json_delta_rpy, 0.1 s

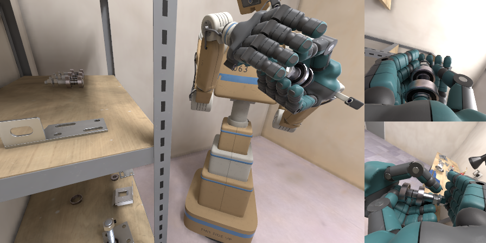R 601 45 632, 60 74 -32, 79 -46 40, 118, tips 0 -77 181, 43 67 184, 14 67 184, -14 67 184, -43 67 184. L 614 33 623, 77 -60 20, 6 38 92, 32, tips 0 32 178, 43 -26 183, 14 -26 183, -14 -26 183, -43 -26 183. Camera 1021 -76 648, -88 -25 -40, -30 95 7

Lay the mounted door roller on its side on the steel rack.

{"right": {"grip": 0.66}, "left": {"grip": 0.44, "thumb": {"thumb_x": 0.0, "thumb_y": 3.3, "thumb_z": 0.4}, "index": {"index_x": 0.0, "index_y": -4.4, "index_z": 0.1}, "middle": {"middle_x": 0.0, "middle_y": -5.9, "middle_z": 0.6}, "ring": {"ring_x": 0.0, "ring_y": -4.4, "ring_z": 0.1}, "little": {"little_x": 0.0, "little_y": -4.4, "little_z": 0.1}}}
